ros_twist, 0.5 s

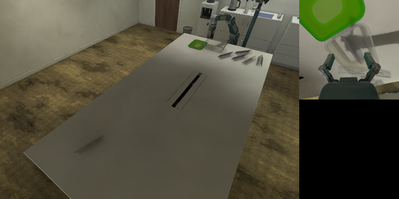R 613 -50 169, 0 0 -100, -98 20 0, 70. Base. Camera 2619 1072 1044, -48 -55 -68, -76 66 0

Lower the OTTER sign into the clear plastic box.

twist: {linear: {x: 0.000, y: 0.000, z: 0.000}, angular: {x: 0.00, y: 0.00, z: 0.00}}
gripper: {position: 0.070}
cmd_vel: {linear: {x: 0.010, y: -0.274}, angular: {z: 0.209}}
